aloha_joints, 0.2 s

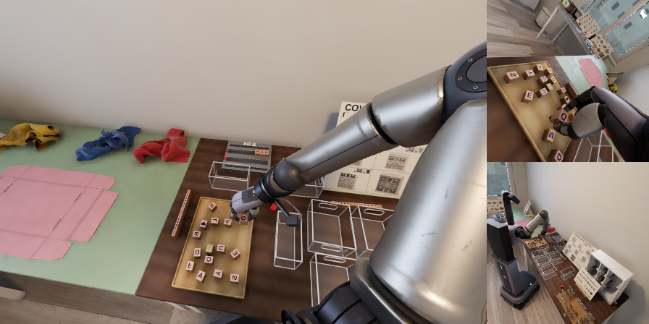R joints 155 30 -1 135 41 -19 -129, 350 -109 103, 1 3 -100, 28 96 3, 9, tips 13 23 104, 13 53 105, 5 37 55, -8 34 50. Torso joints 702. Base. Head -20 49. Camera 123 -28 612, 62 -22 -76, -34 -94 0
[2.702, 0.523, -0.023, 2.360, 0.721, -0.339, -2.251, 0.11, 0.013, 0.023, 0.104, 0.013, 0.053, 0.105, 0.005, 0.037, 0.055, -0.008, 0.034, 0.050, 0.702, 0.000, 0.000, 0.000, -0.349, 0.856]

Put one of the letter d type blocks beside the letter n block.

[2.747, 0.504, -0.050, 2.289, 0.828, -0.295, -2.118, 0.00, 0.013, 0.034, 0.101, 0.014, 0.043, 0.102, 0.005, 0.037, 0.054, -0.008, 0.035, 0.048, 0.702, 0.000, 0.000, 0.000, -0.346, 0.855]
